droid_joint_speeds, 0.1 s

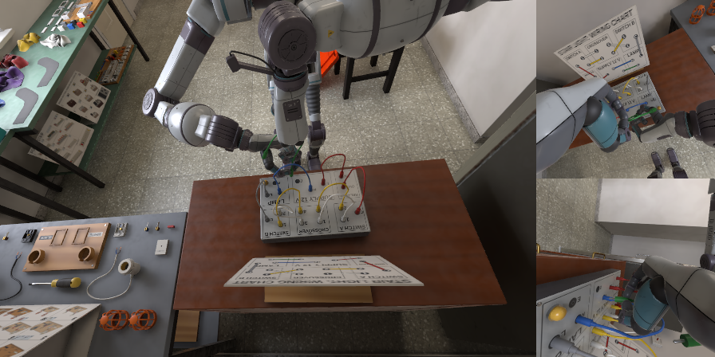R joints 56 48 -39 122 89 -49 -101, 632 -41 127, 70 48 -52, -56 83 0, 0, tips 24 42 133, 29 67 135, 9 54 80. L joints 132 27 -94 104 99 -90 86, 620 -49 307, -49 -9 -87, -86 -15 50, 0, tips 23 -49 134, 28 -64 136, 9 -56 78. Torso joints 463. Base. Camera 1030 -27 799, -49 -12 -86, 3 99 -16

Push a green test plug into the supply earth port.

[-0.14, -0.14, 0.08, -0.26, 0.60, -0.11, -0.60, 1.00, 0.000, 0.000, 0.000, 0.000, 0.000, 0.000, 0.000, 0.000, 0.000, -0.13, 0.10, -0.06, 0.12, -0.15, 0.08, 0.02, 1.00, 0.000, 0.000, 0.000, 0.000, 0.000, 0.000, 0.000, 0.000, 0.000, 0.000, 0.000, 0.000, 0.00]
